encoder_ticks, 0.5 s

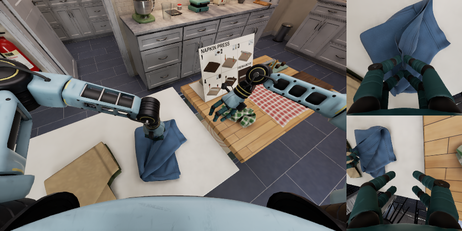R joints 82 63 -87 104 -71 78 -72, 437 -204 181, -15 40 -90, 30 -85 -43, 34, tips 18 -25 131, 19 25 131, -19 25 131, -19 -25 131. L joints 101 31 -117 122 -100 68 -6, 372 80 114, 10 2 -99, -14 -99 -3, 0, tips 19 4 132, 19 -11 132, -19 -6 132, -19 3 132. Torso joints 712. Base. Head 0 54. Camera 127 -1 622, 58 0 -81, 0 -100 0
2981,2768,1057,3230,1245,2939,1228,34,18,-25,131,19,25,131,-19,25,131,-19,-25,131,3200,2398,713,3436,915,2821,1981,0,19,4,132,19,-11,132,-19,-6,132,-19,3,132,712,0,0,2048,2048,2667

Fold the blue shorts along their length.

2981,2768,1057,3230,1245,2939,1228,34,18,-25,131,19,25,131,-19,25,131,-19,-25,131,3208,2265,725,3412,904,2873,1903,0,18,-24,113,19,29,103,-19,30,103,-19,-35,101,712,0,0,2048,2047,2666
